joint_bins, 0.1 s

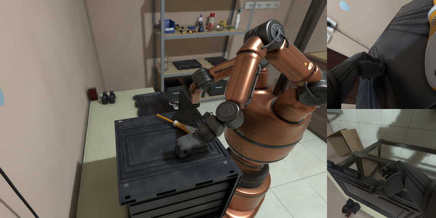R joints -1 101 -50 100 21 -52 -136, 419 -455 4, 72 -69 0, -1 0 -100, 45, tips 13 11 104, 18 68 105, 4 68 105, -11 68 102. L joints -34 60 -69 100 119 36 -103, 616 249 305, 21 -1 -98, -98 0 -21, 0, tips 29 -56 85, 17 -36 53, 5 -33 54, -8 -32 49. Torso joints 287. Camera 776 612 788, -21 -78 -59, -97 26 1

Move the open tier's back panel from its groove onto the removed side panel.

127 127 130 135 128 126 131 143 128 128 128 128 128 128 128 128 128 128 128 128 128 128 128 128 128 128 128 0 128 128 128 128 128 128 128 128 128 128 128 128 128
